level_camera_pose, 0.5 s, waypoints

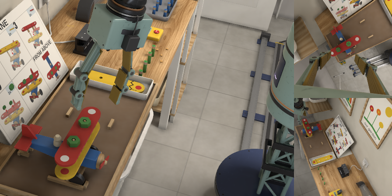R -33 784 957, -20 97 -13, 78 24 58, 106. Camera 1076, 7 63 78, 99 -12 0
R492696489480597487578524558106

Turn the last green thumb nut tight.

R501691496478596485556525579120
